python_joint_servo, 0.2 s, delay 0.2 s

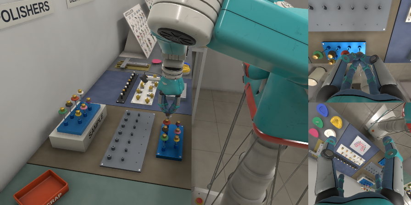R joints 113 73 -75 115 123 -97 -21, 355 -223 1182, 0 0 -100, 0 100 0, 126, tips 0 -73 123, 72 0 123, 0 72 123, -72 0 123. L joints 107 43 -105 115 -79 59 47, 378 110 943, 0 0 -100, 78 -63 0, 3, tips 0 8 124, 9 0 123, 0 -8 124, -9 0 124. Torso joints 454. Camera 293 676 1341, 20 -81 -55, -96 -26 4
right.servo_j([1.965, 1.267, -1.314, 2.009, 2.152, -1.693, -0.368])
right.gripper.move(0.126)
right.move_thumb(0.000, -0.073, 0.123)
right.move_index(0.072, 0.000, 0.123)
right.move_middle(0.000, 0.072, 0.123)
right.move_ring(-0.072, 0.000, 0.123)
left.servo_j([1.871, 0.757, -1.840, 2.007, -1.381, 1.037, 0.813])
left.gripper.move(0.003)
left.move_thumb(0.000, 0.008, 0.124)
left.move_index(0.009, 0.000, 0.123)
left.move_middle(0.000, -0.008, 0.124)
left.move_ring(-0.009, 0.000, 0.124)
torso.move(0.454)

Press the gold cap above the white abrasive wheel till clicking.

right.servo_j([1.965, 1.264, -1.315, 2.005, 2.151, -1.693, -0.369])
left.servo_j([1.849, 0.746, -1.855, 2.004, -1.409, 1.020, 0.823])
left.gripper.move(0.000)
left.move_thumb(0.000, 0.000, 0.119)
left.move_index(-0.002, 0.000, 0.118)
left.move_middle(0.000, 0.004, 0.118)
left.move_ring(0.003, 0.000, 0.118)
